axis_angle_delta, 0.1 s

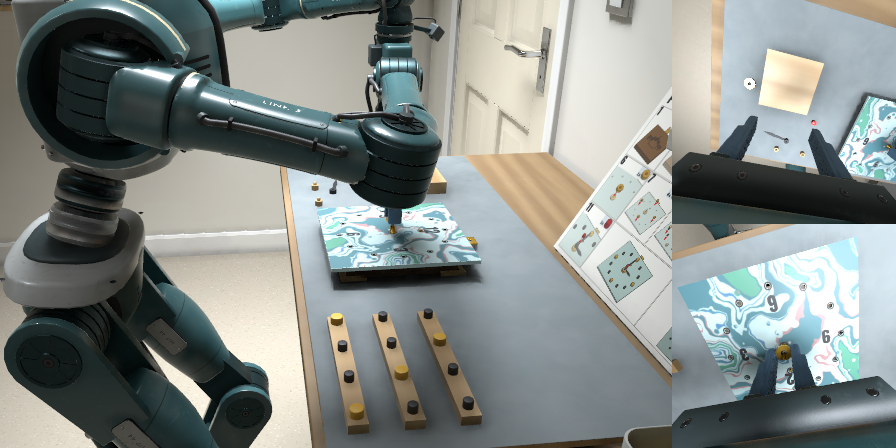R 406 7 76, 1 1 -100, -1 100 1, 20. L 451 298 170, 0 1 -100, 2 -100 -1, 70. Base. Camera 218 -958 498, 9 91 -41, 99 -10 0

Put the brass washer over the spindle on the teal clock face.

right position: 0.0 0.0 -0.5; rotation: 0.83 -0.43 -0.35 0.1; gripper: 1.5
base: 0.0 0.0 0.0
